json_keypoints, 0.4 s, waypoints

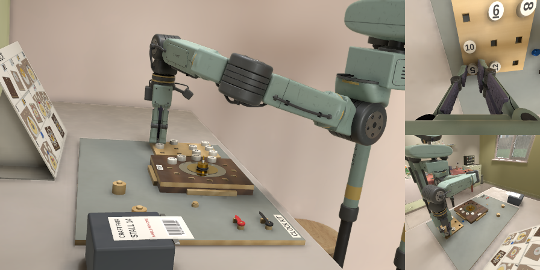R 682 -240 44, 0 0 -100, 12 99 0, 21. Base. Camera 890 1080 383, -24 -94 -24, -97 22 11
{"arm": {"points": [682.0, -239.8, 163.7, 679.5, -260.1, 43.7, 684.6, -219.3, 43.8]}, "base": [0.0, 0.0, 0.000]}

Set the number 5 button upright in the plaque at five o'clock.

{"arm": {"points": [678.4, -234.1, 184.2, 677.3, -244.2, 64.3, 679.8, -224.4, 64.2]}, "base": [0.0, -0.1, 0.000]}
